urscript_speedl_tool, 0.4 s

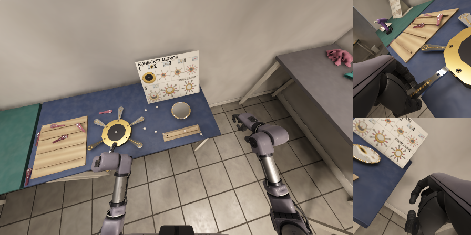R 352 652 250, -3 99 13, -25 -14 96, 4, tips 15 33 108, 22 60 110, 5 43 74, -11 40 66, -27 38 60. L -398 733 47, 0 100 0, 100 0 2, 23, tips 14 -26 124, 22 -63 125, 5 -65 126, -12 -42 56, -28 -40 51. Base. Head 0 66. Camera 786, 0 91 41, 100 0 0

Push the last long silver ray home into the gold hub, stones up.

speedl(in_tool([0.000, 0.000, 0.000, 0.00, 0.00, 0.00]), a=5) # right
rq_move(245) # right
set_thumb([0.000, 0.000, 0.000]) # right
set_index([0.000, 0.000, 0.000]) # right
set_middle([0.000, 0.000, 0.000]) # right
set_ring([0.000, 0.000, 0.000]) # right
set_little([0.000, 0.000, 0.000]) # right
speedl(in_tool([0.000, -0.003, 0.030, -0.02, -0.02, 0.00]), a=5) # left
rq_move(234) # left
set_thumb([0.000, 0.000, 0.000]) # left
set_index([0.000, 0.000, 0.000]) # left
set_middle([0.000, 0.000, 0.000]) # left
set_ring([0.000, 0.000, 0.000]) # left
set_little([0.000, 0.000, 0.000]) # left
set_base([0.000, -0.001, 0.000])
set_head([0.00, 0.00])
